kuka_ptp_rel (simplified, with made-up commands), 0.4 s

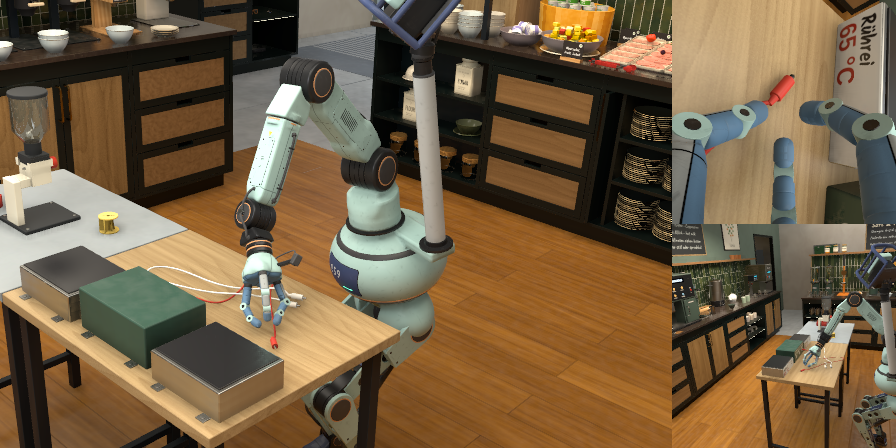R joints -20 26 115 -80 -34 102, 447 333 842, 25 72 -65, 95 -4 32, 30, tips 0 -23 147, 20 11 146, -20 11 147. Torso joints 166. Base. Camera 1229 1795 1796, -50 -77 -40, -85 53 4

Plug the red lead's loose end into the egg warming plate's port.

PTP_REL {A1 -1.84, A2 1.47, A3 -1.28, A4 2.32, A5 0.88, A6 -0.99}
GRIP(15.3)
SET_thumb({thumb_x 0.0, thumb_y 6.0, thumb_z -0.8})
SET_index({index_x -5.6, index_y -3.1, index_z -1.5})
SET_middle({middle_x 5.9, middle_y -3.5, middle_z -1.6})
